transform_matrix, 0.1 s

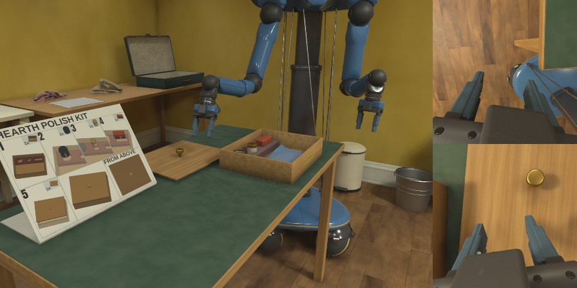R 579 -498 854, 45 -11 -88, -25 -97 -1, 57. L 386 215 848, 15 -13 -98, -64 -76 0, 60. Base. Camera 1916 -271 1245, -94 -12 -31, -12 99 -1
right matrix: 0.855 -0.252 0.453 0.579 -0.227 -0.968 -0.111 -0.498 0.466 -0.008 -0.885 0.854; gripper: 0.057
left matrix: 0.749 -0.645 0.154 0.386 -0.632 -0.764 -0.127 0.215 0.200 -0.002 -0.980 0.848; gripper: 0.060
base: 0.000 0.000 0.000

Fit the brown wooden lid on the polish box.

right matrix: 0.861 -0.218 0.460 0.603 -0.193 -0.976 -0.102 -0.544 0.471 -0.001 -0.882 0.842
left matrix: 0.749 -0.645 0.153 0.386 -0.632 -0.764 -0.127 0.215 0.199 -0.002 -0.980 0.848
